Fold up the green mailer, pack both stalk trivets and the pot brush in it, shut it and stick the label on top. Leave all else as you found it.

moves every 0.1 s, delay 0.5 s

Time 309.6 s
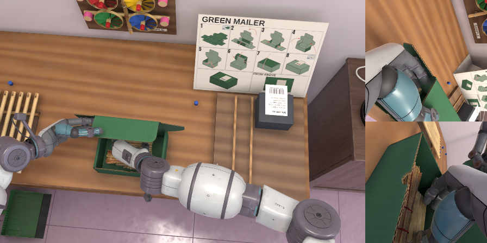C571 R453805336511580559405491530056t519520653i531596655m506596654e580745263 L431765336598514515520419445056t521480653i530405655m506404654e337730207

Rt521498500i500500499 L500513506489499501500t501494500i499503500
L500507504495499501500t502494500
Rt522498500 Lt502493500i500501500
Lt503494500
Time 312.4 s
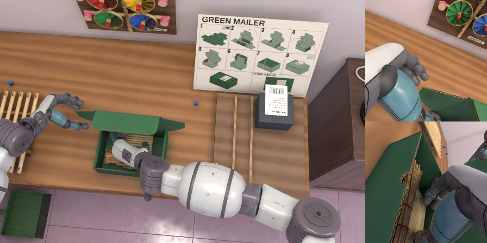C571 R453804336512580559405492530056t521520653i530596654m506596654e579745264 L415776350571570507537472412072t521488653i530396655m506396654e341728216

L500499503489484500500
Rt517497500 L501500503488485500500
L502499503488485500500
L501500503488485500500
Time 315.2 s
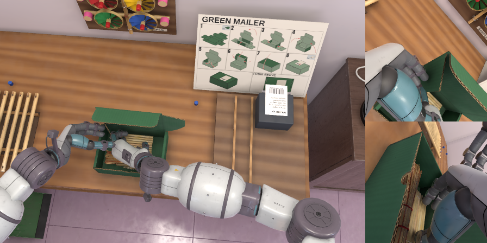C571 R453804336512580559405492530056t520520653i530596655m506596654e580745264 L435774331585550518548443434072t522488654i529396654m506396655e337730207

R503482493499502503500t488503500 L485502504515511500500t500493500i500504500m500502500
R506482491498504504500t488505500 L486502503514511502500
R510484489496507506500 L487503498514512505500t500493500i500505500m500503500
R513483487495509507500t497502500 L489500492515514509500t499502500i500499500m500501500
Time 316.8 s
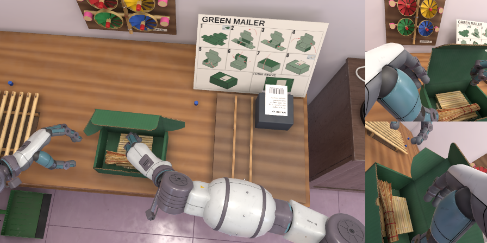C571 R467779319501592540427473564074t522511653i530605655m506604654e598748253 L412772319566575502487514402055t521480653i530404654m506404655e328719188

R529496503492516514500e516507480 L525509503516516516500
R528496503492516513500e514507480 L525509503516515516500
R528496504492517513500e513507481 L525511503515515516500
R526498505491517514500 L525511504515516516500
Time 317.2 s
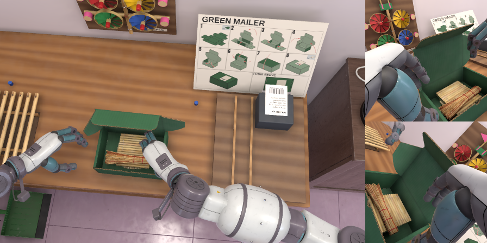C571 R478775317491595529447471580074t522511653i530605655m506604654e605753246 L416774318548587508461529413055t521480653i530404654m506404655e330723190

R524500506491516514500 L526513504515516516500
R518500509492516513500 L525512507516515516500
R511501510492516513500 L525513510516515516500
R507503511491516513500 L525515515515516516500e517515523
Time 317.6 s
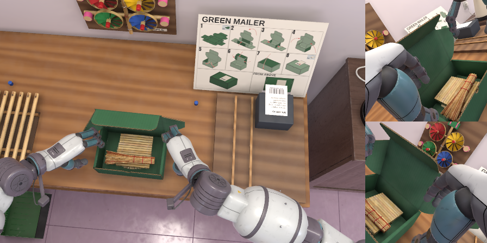C571 R489773319478595521473473593074t522511653i530605655m506604654e613755237 L426778320530594520435535432055t521480653i530404654m506404655e334730196

R506503512491516514500 L525518518515515516500e519515525
R506504512492516514500 L524520518514514514500
R505504511492516513500 L523523515511511511500
R505503511492517513500e487512497 L517527512507507507500
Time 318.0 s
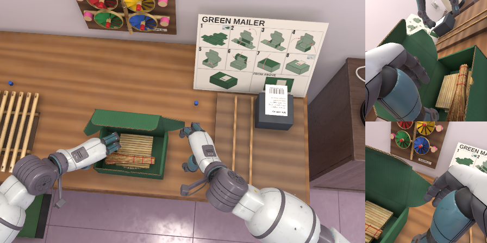C571 R499772322463591516501483599074t522511653i530605655m506604654e616759231 L436783323514592536415529456055t521480653i530404654m506404655e339736203

R504502511492517513500 L511530509503503503500
R503504512492515513500 L506531505
R501504514492514512500 L503528503500500500500
R497502519494511510500 L501525501
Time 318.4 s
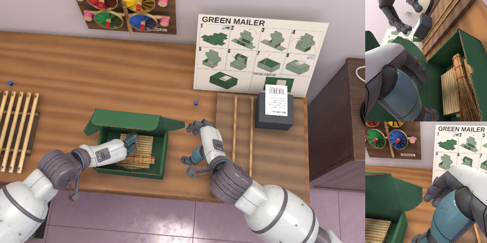C571 R501773326448584514525499597074t522511653i530605655m506604654e612765228 L446790330503585553403515482055t521480653i530404654m506404655e346743212

R493502521496509507500 L499522500
R494501515498505503500 L499516499t503500500
L499515499t505500501
Lt508501501
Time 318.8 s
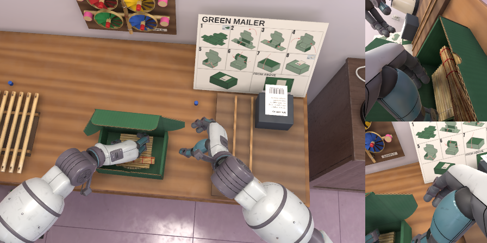C571 R502773331437575518545517587074t522511653i530605655m506604654e607770226 L451801335501581558401510489055t521480653i530404654m506404655e352749216

R500501503 Lt509501501i502501501
L499514501t511501501i503501501
Lt512501501
R498500502 Lt513501501
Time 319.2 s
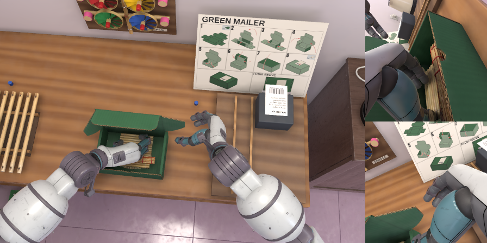C571 R500773338431569521553529580074t522511653i530605655m506604654e599773229 L452807335502580560401510489055t516479653i528404654m506404655e354751216

R489500504 Lt514501501i504501501
R479501506e486501510 Lt515501501
R473501507e482501513 Lt516501501i504500501
R474501507e481501512 Lt516500501i504500500
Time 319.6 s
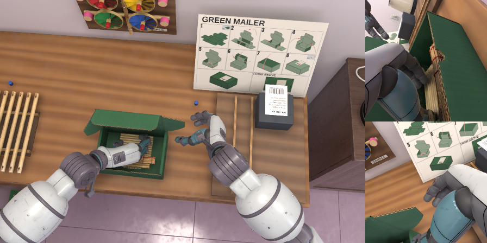C571 R500774338431569521554529579074t522511653i530605655m506604654e598773229 L452807335502580560401511489055t515479653i528405654m506404655e354751216

R477500506499502500500e480502511 Lt517500501
R481500505497504501500
R488499505493509502500 Lt518501500i503501500
R494499505490513502500
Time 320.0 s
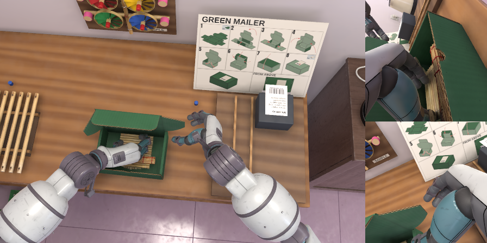C571 R496774339431569521553529579074t522511653i530605655m506604654e595774231 L452806335502580560401511489055t517480653i529405655m506404655e354751216

R497498505489515502500 Lt518501500
R498498504489515502500 Lt519500501
R499498504489516502500
R499499504488516502500
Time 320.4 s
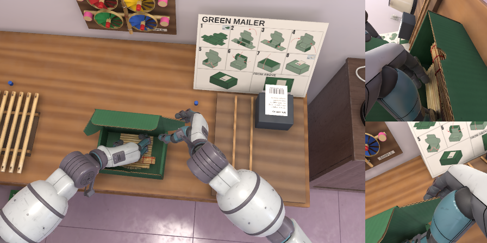C571 R486774340431569522555530577074t522511653i530605655m506604654e587774235 L452806335501580560401510489055t518479653i530404655m506404655e354751216

R498499503488516503500e481493515 Lt520501500
R498499503488516503500e493485519 Li502501501
R498499501490516503500e502481519 Lt520501500
R498500498492516504500e498488512 Lt521501500i501501501
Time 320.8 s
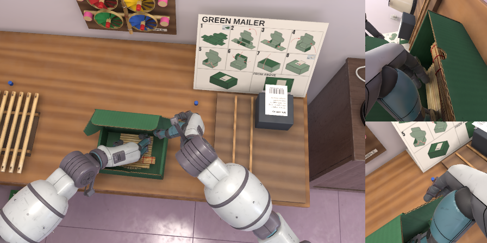C571 R485773341433570525568543560074t522511653i530605655m506605654e577775239 L452806335502580560401510489055t519480653i531404654m506404655e354751216

R497501494494516504500 Li501501500
R496502490496514505500e494504498
R493503482501505505500e506508491 Lt521500500
R491505477506497504500e515513483 Li501501500
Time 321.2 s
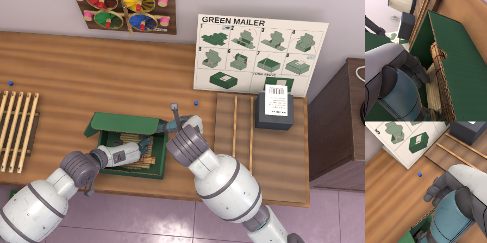C571 R485773342436572529577554535074t522511653i530605655m506606655e570773244 L452806335501580560401509489055t520479653i531404655m506404655e354751216

R488505475509491503500m499498500e517516478
R485502477511488503500e519513478 Lt522500499
R481501482512486504500 Li500501500
R479500487513486504500m500497499
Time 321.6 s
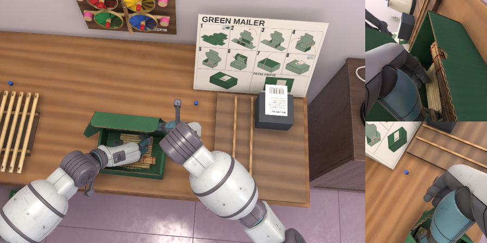C571 R484773339439570537578561512073t521512653i530605655m506606655e568771246 L452806335501580560401509490055t520480653i531405655m506404655e354751216

R476498494513486504500
R477497500512487504500m500497499
R484497503508491503500i500497500m500499500 Lt521500501
Ri500495500m500501501
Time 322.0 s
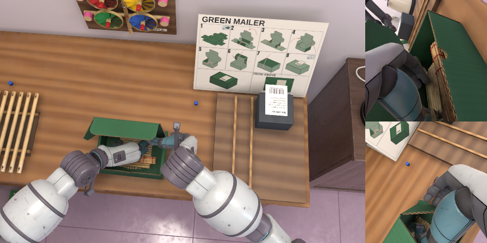C571 R479774329432562538573563528074t521511653i530605655m506606655e575776239 L452806335501580560401509490055t520480653i530405655m506404655e354751216

R498502503i500495500
Li501502500
Lt520501500
R501502502501499500500i500497500 L499515499t519503500i501500500m500498500
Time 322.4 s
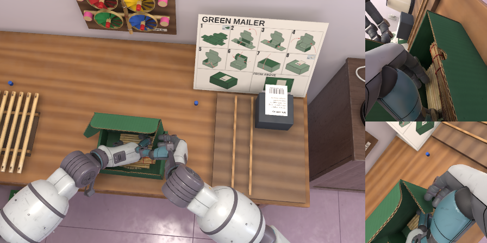C571 R470772325422552535562559552075t521511653i530609655m506604654e580779233 L452806335500580560401508490055t521480652i530404655m506404655e354751216

R513503499506495500500e525497490 L499504496t519507500i501496500m500495500
R525503497511490500500e544495480 L498490492t519512500i501491500m500492500
R529502497514488499500e548493477 L497477488498499496500t517513500i500491500
R524501498515488498500i501500500e541492479 L493469486497498495500t510511499i499495500
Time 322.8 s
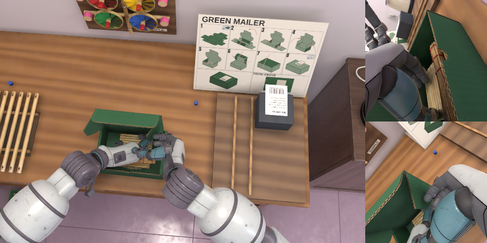C571 R469771325420550534560558556073t521511653i530605655m506605655e580779232 L452806335499580560401507489054t522479653i530404655m506404655e354751216

R518501499515489497500i501501500e536490481 L482466482493497492500t488501500i499499500
R516503501515489496500i500502500e533489483 L471469479489496489500t485497500
R515501504516487495500e532486489 L464470476487496486500t484496500
R514501506516486493500e531482495 L463472476486495485500
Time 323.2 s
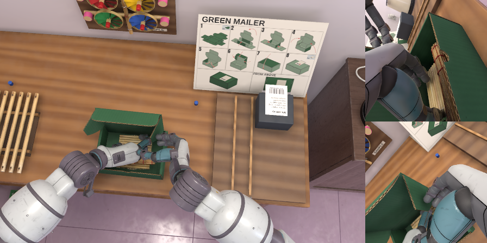C571 R473772324418548532556553564072t521511653i529602655m506605655e589779229 L451804334500581559401508489063t531484654i531400655m506400655e353750216

R512498508516484490500i500501500 L461473479486495486500t496499500
R511496509517483488500 L458475485487495487500
R510497509517483488500 L452481494488496488500
R510497509517483488500 L448487502488496488500
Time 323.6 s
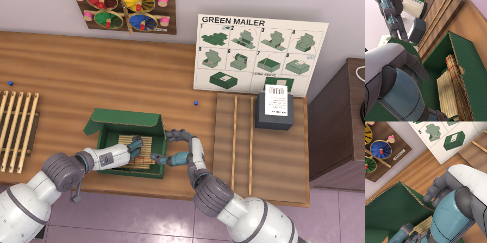C571 R482771324415545528546534582073t521511653i530603655m506605655e605774222 L445790326506585552403517484075t530491653i530395655m506396655e344741210

R509495509516482487500 L446488508488496489500
R510496510516482487500e523457517 L447489511488496489500
R510495510517483487500e520454518 L458490518488496488500
R510496509517483487500 L471492526487495487500
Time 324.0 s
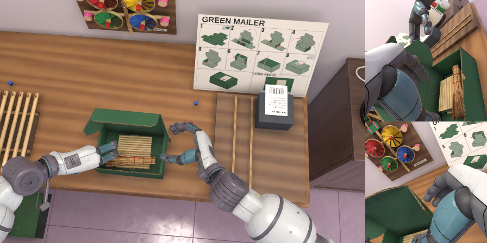C571 R487770327416551521528507596073t521511653i530605655m506605655e617765223 L429778317520590538409532473073t522489653i530395655m506396655e334728198

R509495508516482487500 L490492539485494486500
R509497509515482488500e512446522 L504494549484493484500e527524547
R507497512515484489500e506450523 L514496551484493485500
R502499513513486490500e499453525 L518498548486494487500
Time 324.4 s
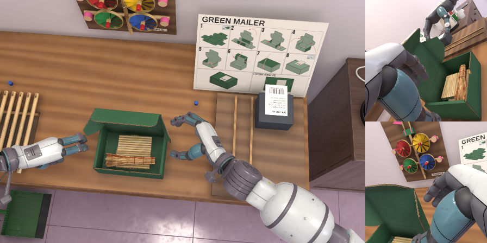C571 R491768330422561514502480598073t521511653i530605655m506605655e626750229 L408772319534591525417541462073t522489653i530395655m506396655e331724193

R490502519509490492500e486464530 L528502539491496491500
R478505525504495496500e475479533 L536506529496497495500
R480507519501498498500e479492524 L528508516
hold
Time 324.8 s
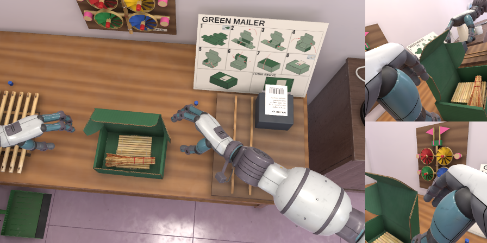C571 R496766334432572513470456585073t521511653i530605655m506605655e633725239 L403768335554584508433549445073t522489653i530395655m506396655e341734212

L502500500
L501499498500500500500
hold
hold
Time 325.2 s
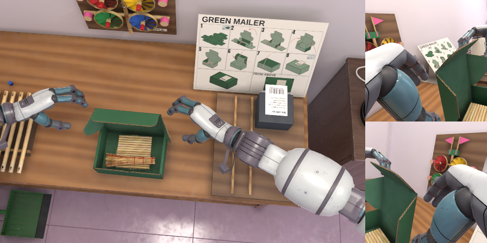C571 R492767341437576514456450575073t521511653i530605655m506605655e628715248 L414767349564577501441550436073t522489653i530395655m506396655e350739223

hold
hold
R499501500
L500501500
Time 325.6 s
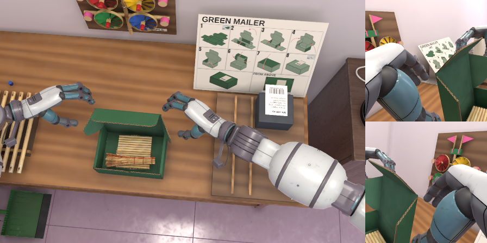C571 R490767343438577514456450575073t521511653i530605655m506605655e625715250 L417768350564577502441550436073t522489653i530395655m506396655e352740225

hold
hold
hold
L499500500
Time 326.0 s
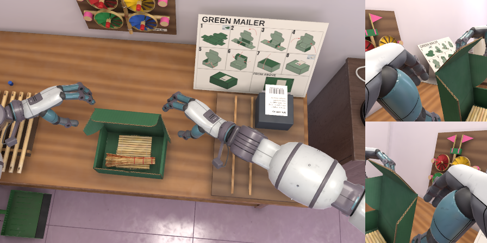C571 R490768344438577514456451575073t521511653i530605655m506605655e625715250 L417769351564577501441549436073t522489653i530395655m506396655e352740225

R496501500 L504500498
R486501500 L514501496
R477501499500499500500 L522503495
R473502499 L525503495500499500500
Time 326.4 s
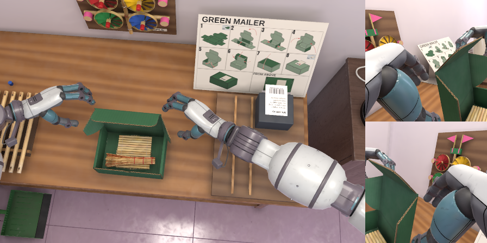C571 R490768344438577514456451575073t521511653i530605655m506605655e625715250 L417769351564577501441549436073t522489653i530395655m506396655e352740225

R474501500 L525502495
R474501499 L525502494
R479501496502498500500 L521503492501501499500
R487504489504496501500t500501500 L511505487504504498500e499505493
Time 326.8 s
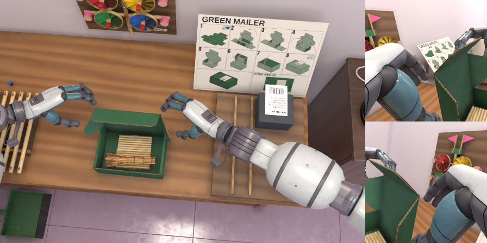C571 R488768344438577514456451575073t521511653i530605655m506605655e624717251 L419769350564577501441549436073t522489653i530395655m506396655e352740225

R494506484506494501500 L502507483506506498500t500499500
R497508481507492501500 L499508481506508498500
R497509482507491501500t501502500 L501509482506509498500
R497510484507491500500 L501511484507509498500t500499500
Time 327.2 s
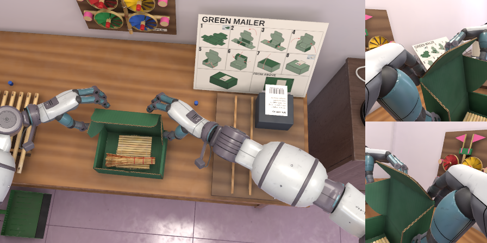C571 R477768343438577513455451574074t521510653i530605655m506605655e617724254 L429770348563577502442549435073t522489653i530395655m506396655e352742224

R496513485506492499500t502502500 L501512485507508500500
R495513485506492498500 L501513485506508501500
R495514485506492498500i500499500 L501513485506508501500i500501500
R495513487505492497500 L501514486506508501500t501499500
